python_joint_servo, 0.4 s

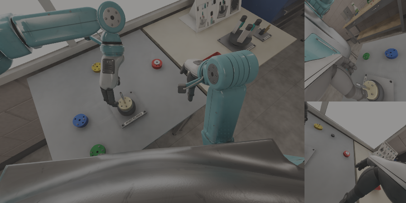R joints 13 -4 -17 144 -13 -115 7, 380 -156 961, -1 0 -100, 100 0 -1, 96, tips 15 -12 123, 21 106 124, 4 106 125. L joints 89 21 -93 90 115 -103 -118, 371 102 957, 0 0 -100, 98 -17 0, 66, tips 15 -6 125, 21 -87 126, 4 -88 125. Torso joints 323. Base. Camera 125 -6 1357, 44 -4 -90, -9 -100 0
right.servo_j([0.227, -0.072, -0.293, 2.508, -0.226, -2.006, 0.126])
right.gripper.move(0.096)
right.move_thumb(0.015, -0.012, 0.123)
right.move_index(0.021, 0.106, 0.124)
right.move_middle(0.004, 0.106, 0.125)
left.servo_j([1.555, 0.360, -1.623, 1.574, 2.014, -1.791, -2.058])
left.gripper.move(0.066)
left.move_thumb(0.015, -0.006, 0.125)
left.move_index(0.021, -0.087, 0.126)
left.move_middle(0.004, -0.088, 0.125)
torso.move(0.323)
base.move(0.000, 0.000, 0.000)

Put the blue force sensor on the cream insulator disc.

right.servo_j([0.229, -0.072, -0.294, 2.509, -0.227, -2.008, 0.126])
left.servo_j([1.533, 0.569, -1.679, 1.757, 1.922, -1.802, -2.194])
left.gripper.move(0.067)
